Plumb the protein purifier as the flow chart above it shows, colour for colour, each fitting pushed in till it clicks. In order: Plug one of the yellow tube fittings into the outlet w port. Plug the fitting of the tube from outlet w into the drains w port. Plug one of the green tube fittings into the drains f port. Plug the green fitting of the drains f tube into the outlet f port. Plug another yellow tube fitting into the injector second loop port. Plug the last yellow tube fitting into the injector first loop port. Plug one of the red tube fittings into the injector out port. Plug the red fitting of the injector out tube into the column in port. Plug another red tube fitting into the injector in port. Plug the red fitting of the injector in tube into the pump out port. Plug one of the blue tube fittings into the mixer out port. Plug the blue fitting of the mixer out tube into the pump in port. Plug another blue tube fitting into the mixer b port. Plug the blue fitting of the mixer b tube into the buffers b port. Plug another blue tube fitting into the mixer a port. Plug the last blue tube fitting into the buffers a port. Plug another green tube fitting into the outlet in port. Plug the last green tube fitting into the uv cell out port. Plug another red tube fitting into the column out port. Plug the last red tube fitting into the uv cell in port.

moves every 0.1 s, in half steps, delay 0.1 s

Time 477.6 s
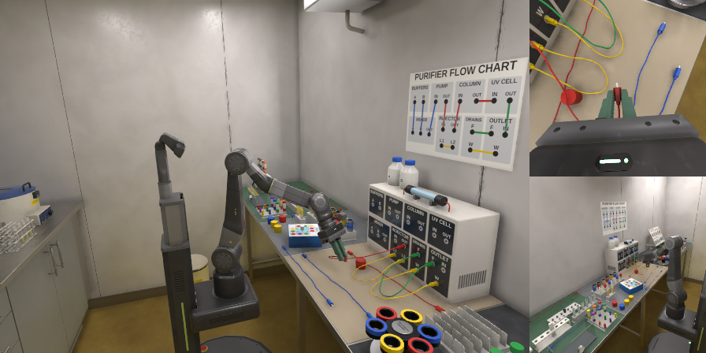C514 R569647521535586464429500430013e469558568

R545424504500470500500
R563440503500458500500
R578452503500448500500
R588458506500442500500
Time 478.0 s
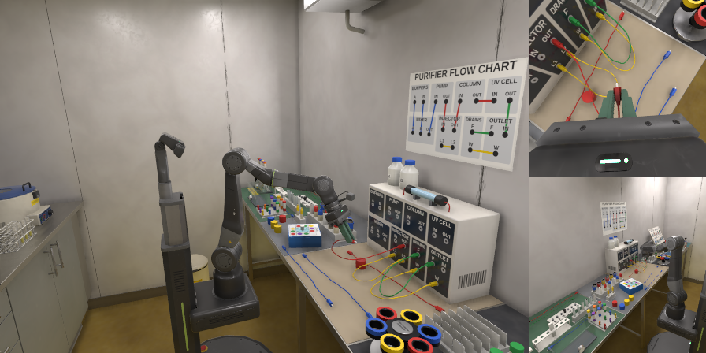C514 R578630522542587472445500417013e469558568

R590460506500440500500
R590460506500440500500
R588462506498440499500
R587464508500444500500
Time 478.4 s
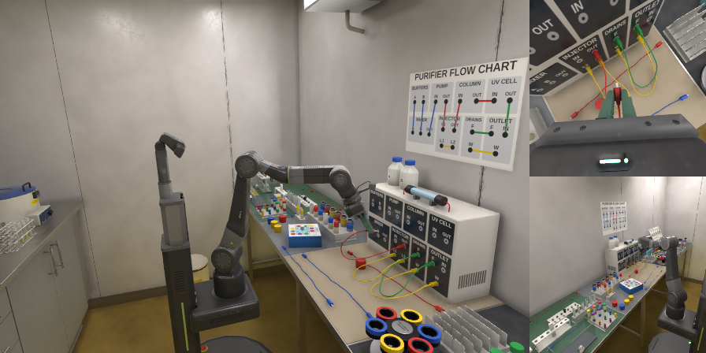C514 R597621523549587492485500401013e483562563

R579474507501452498500
R569484507501462498500
R552496508501476498500
R535504508501488498500
